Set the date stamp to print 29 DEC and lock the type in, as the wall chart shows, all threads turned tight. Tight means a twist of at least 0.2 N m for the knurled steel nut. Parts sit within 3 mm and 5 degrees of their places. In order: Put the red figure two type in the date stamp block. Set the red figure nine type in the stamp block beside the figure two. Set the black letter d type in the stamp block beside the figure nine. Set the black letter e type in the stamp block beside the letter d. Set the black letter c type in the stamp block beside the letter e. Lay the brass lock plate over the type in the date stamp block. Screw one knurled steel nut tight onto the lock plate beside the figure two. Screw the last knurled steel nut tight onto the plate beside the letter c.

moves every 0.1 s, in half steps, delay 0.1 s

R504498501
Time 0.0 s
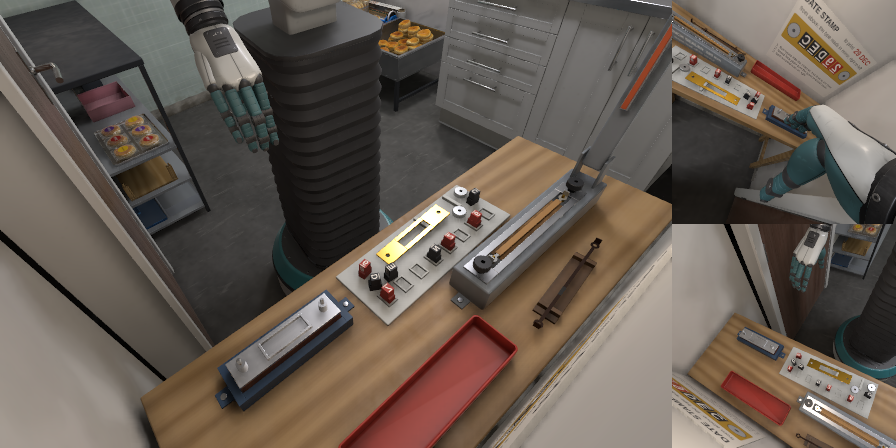C547 R461576377500600500551500414096t515488623i521606624m504606625r487607622l472604602e384493427

Rm500498500
Ri498500500m500481499r500489501l500498501
Ri496500500m500456485r500458494l502476507
Ri495500500m502444462r502436467l506446496
Ri496500500m502457456r503447447l507438468
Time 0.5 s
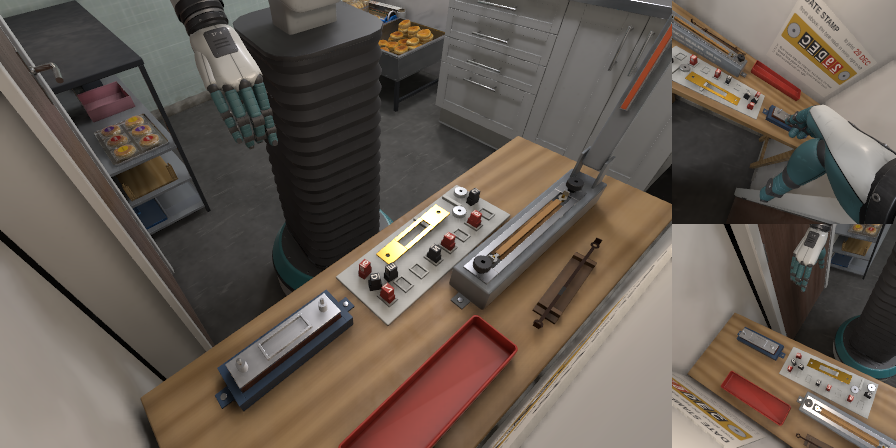C547 R461576377500600500551500414087t515488623i518605624m504574619r487580621l473591608e384493427

Rm502480467r502475452l504460454
hold
Rm500498493l501500485
Rm500500495r500500498l501500497
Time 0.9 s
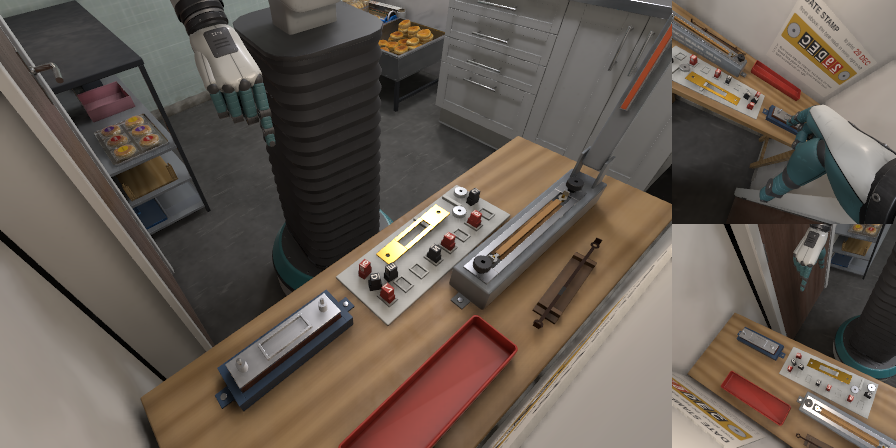C547 R461576377500600500551500414071t515488623i515605624m506543578r490540568l478539564e384493427

Rr500500499l501500498 B499497505
B497491517
Rl500500498 B494482534
Rl500500498 B492474549
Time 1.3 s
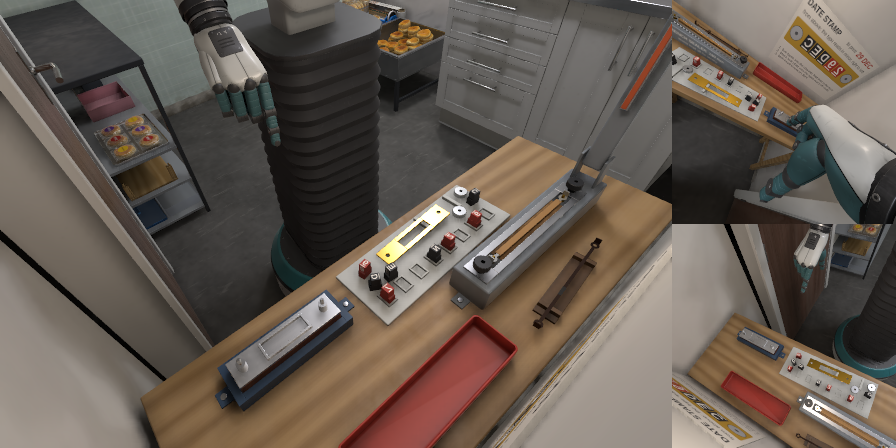C547 R463576377500600500553500415072t515488623i515605624m506543574r490540567l479539562e384493425

B491468558
B490465563
B490465563
B491469557
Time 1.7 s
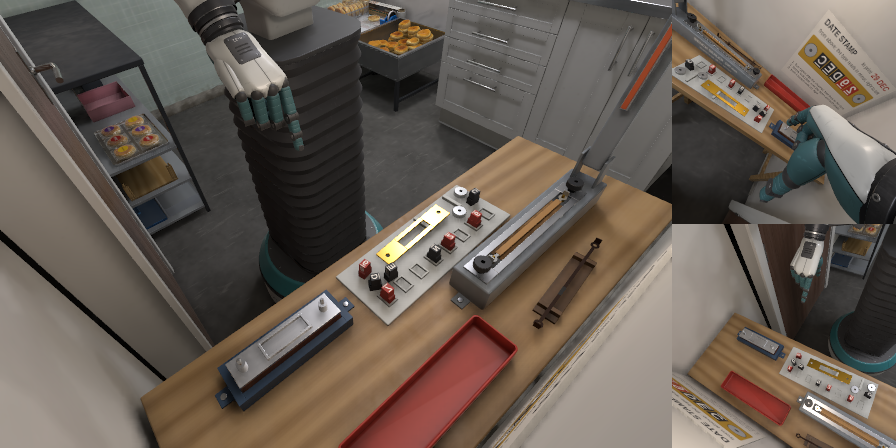C547 R471576371500600500568500426072t515488623i515605624m506543574r490540566l478539560e384494407

B493475547
B495484530
B498493514
hold
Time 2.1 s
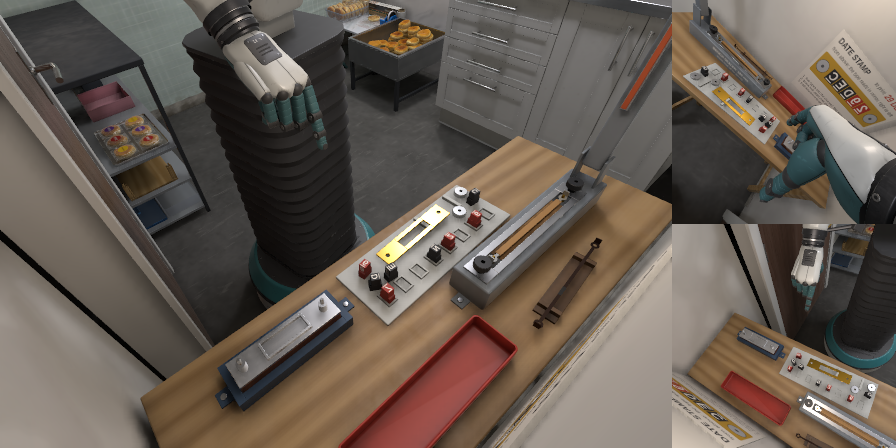C547 R478576370500600500576500435072t515488623i515605624m506543574r490540566l478539560e389492392

hold
hold
hold
hold
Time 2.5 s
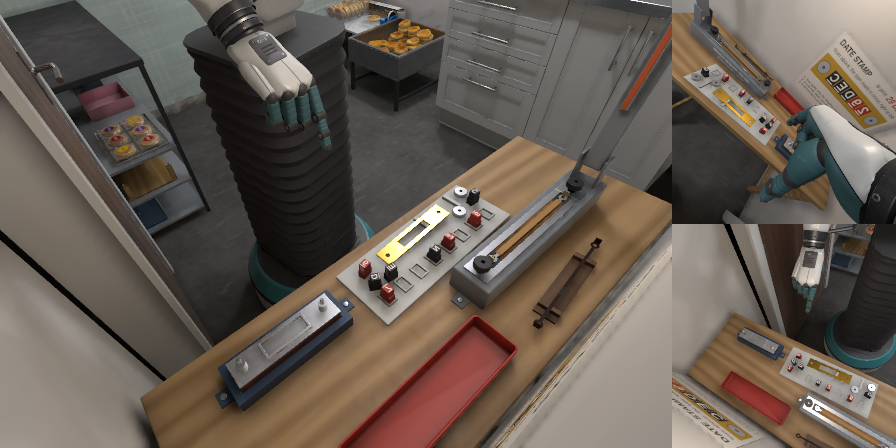C547 R479576369500600500576500435072t515488623i515605624m506543574r490540566l478539560e389493392

hold
hold
hold
hold
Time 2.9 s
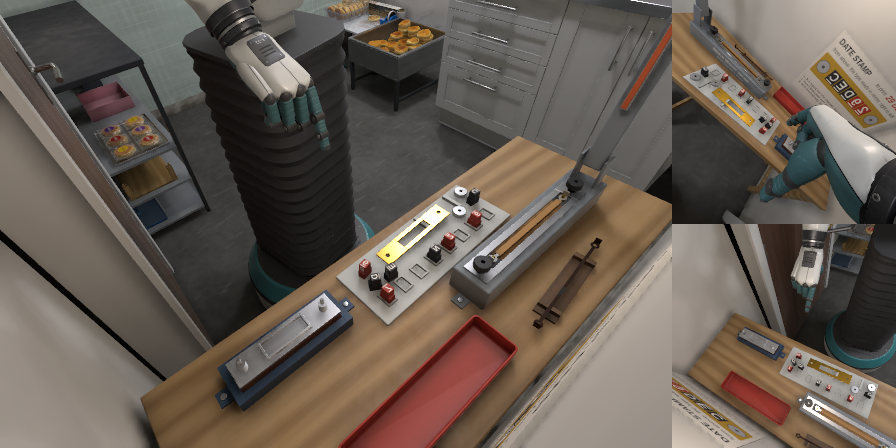C547 R478576369500600500576500435072t515488623i515605624m506543574r490540566l478539560e389493392

hold
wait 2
R505498503502502498500
R507496503503504495500
R510496502505504493500
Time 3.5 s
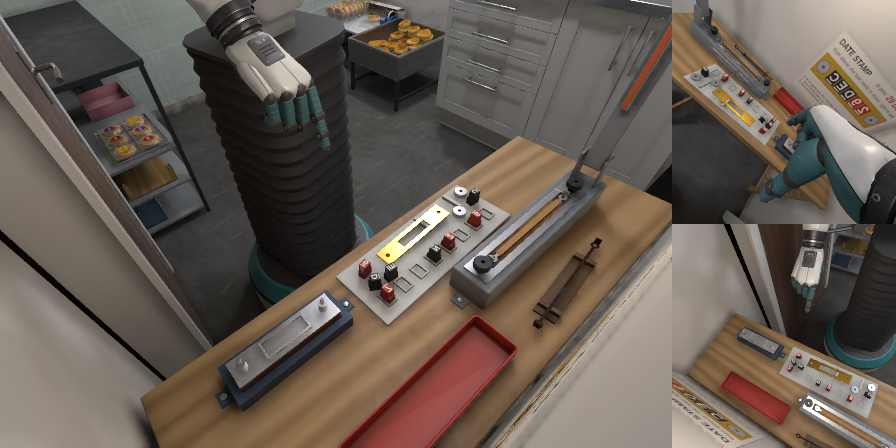C547 R478576369500600501576500435072t515488623i515605624m506544574r490540566l478539560e389493392

R512494502507506491500
R512494500508508489500
R514494500512510484500
R498498500500500500500
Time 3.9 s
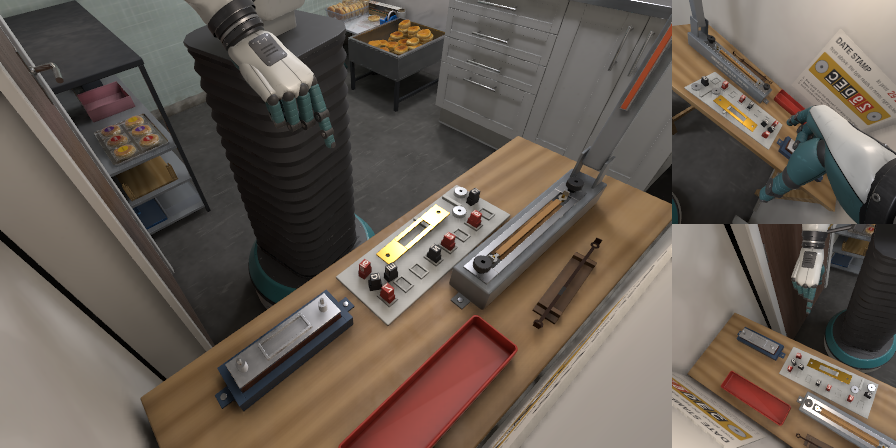C547 R481576370506600504573499432072t515488623i515605624m506544574r490540566l478539560e387496391

hold
hold
hold
hold
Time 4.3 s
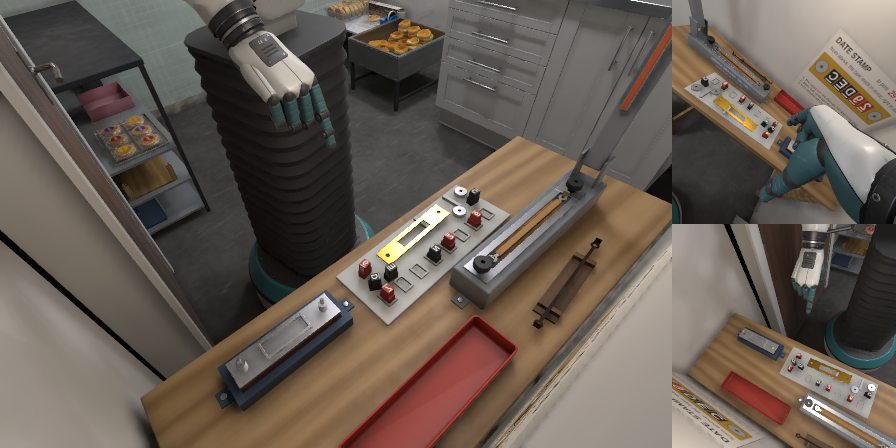C547 R481576370505600504573499432072t515488623i515605624m506544574r490540566l478539560e387497391

hold
B504507494
B512519482
B521532469
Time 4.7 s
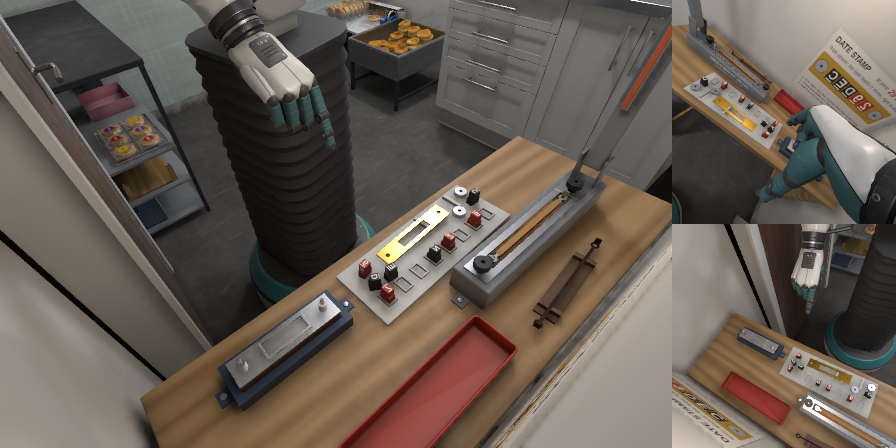C547 R480576369506600505573499431072t515488623i515605624m506544574r490540566l478539560e387497392

B527541461
B530546458
B529545459
B525539464
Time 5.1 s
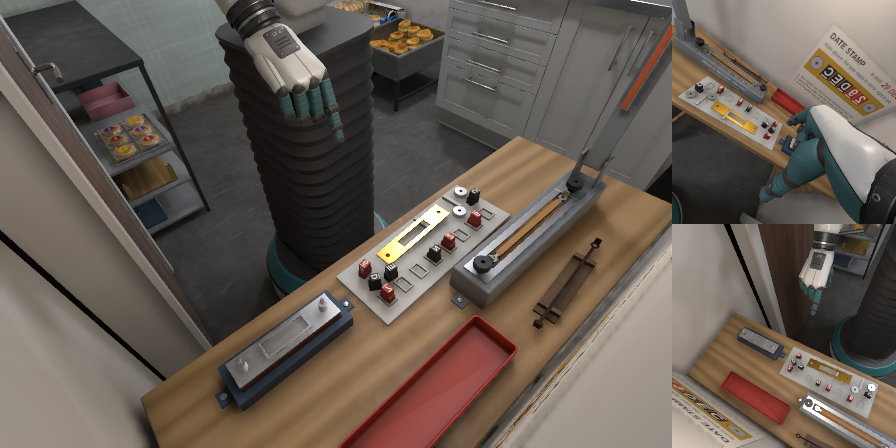C547 R486575374506600503564499424072t515488623i515605624m506543574r490540566l478539560e397493404

B518528474
B508513488
hold
hold
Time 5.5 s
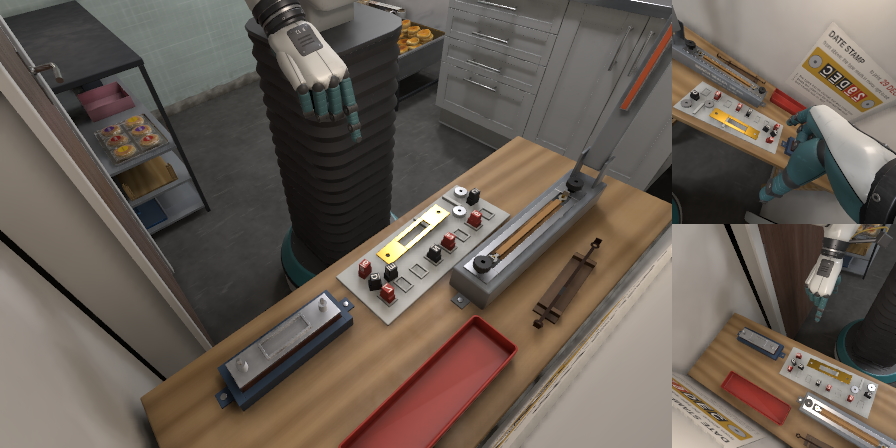C547 R492576374506600503559499419072t515488623i515605624m506543574r490540566l478539560e402497413

hold
hold
hold
hold
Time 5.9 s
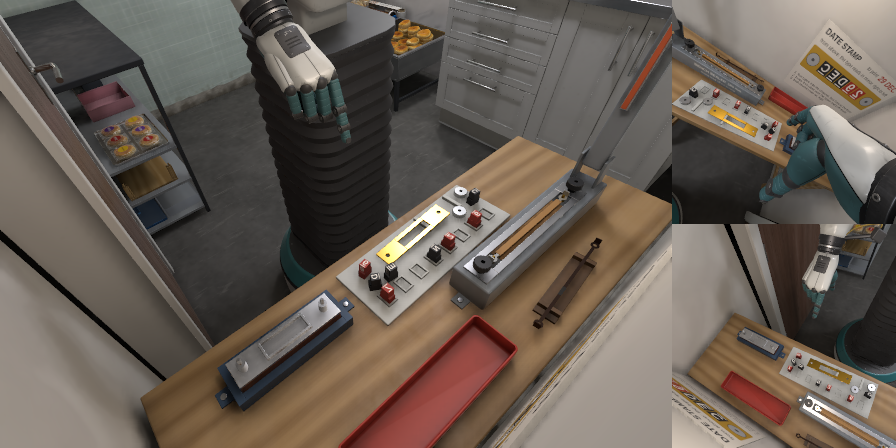C547 R489576374507600503559499419072t515488623i515605624m506543574r490540566l478539560e402496413

hold
hold
hold
hold
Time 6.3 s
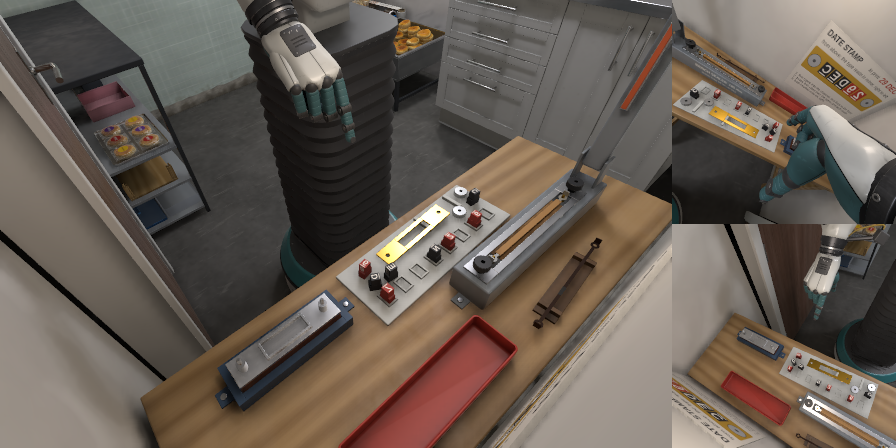C547 R490576374506600503559499420072t515488623i515605624m506543574r490540566l478539560e402496413

hold
hold
hold
hold
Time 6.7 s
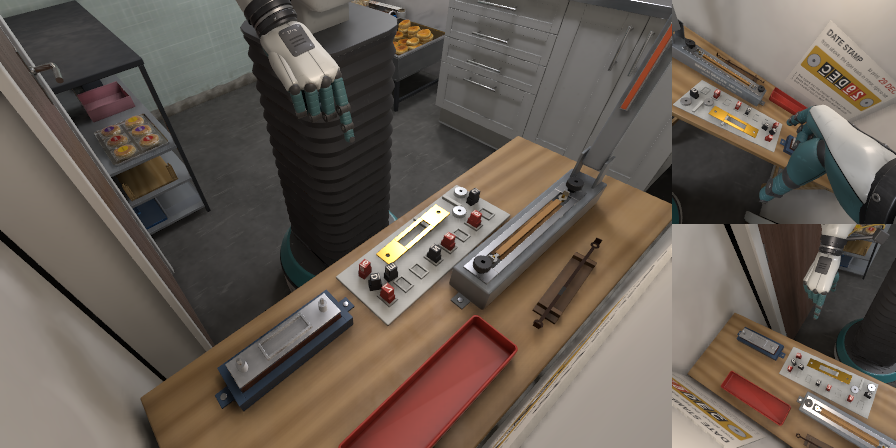C547 R490576374506600503559499419072t515488623i515605624m506543574r490540566l478539560e403496413

hold
hold
R507498505502500498500
R512498510505502493500
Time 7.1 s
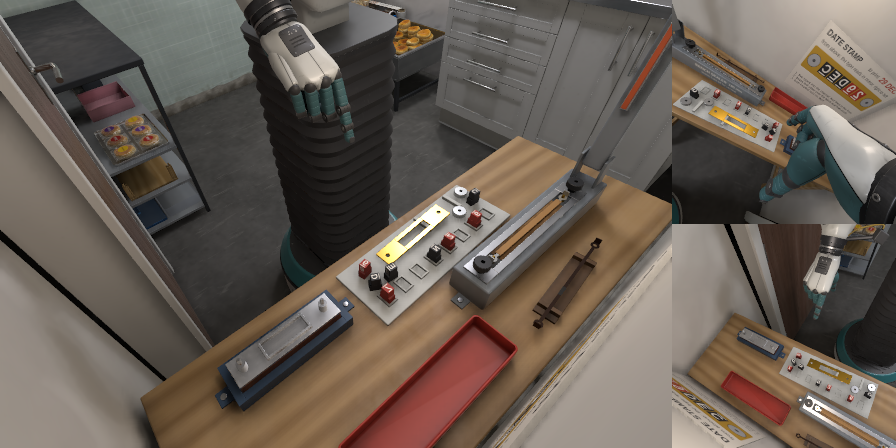C547 R490576374506600504559499419072t515488623i515605624m506543574r490540566l478539560e402496413

R521500517508504489500
R528500524514506484500
R535498529519508479500
R542496536526512472500
